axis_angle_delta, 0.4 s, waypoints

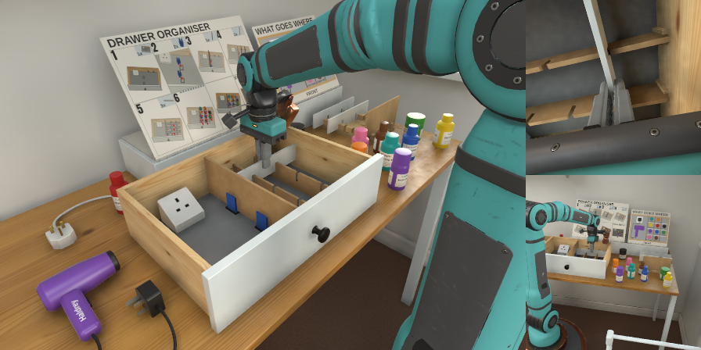R 584 85 77, 0 0 -100, 88 47 0, 5. Base. Camera -120 281 500, 82 -22 -53, -29 -96 -4

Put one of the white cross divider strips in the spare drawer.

position: 0.0 0.0 -2.4; rotation: 0.12 0.80 -0.59 0.2; gripper: 0.0
base: 0.0 0.0 0.0
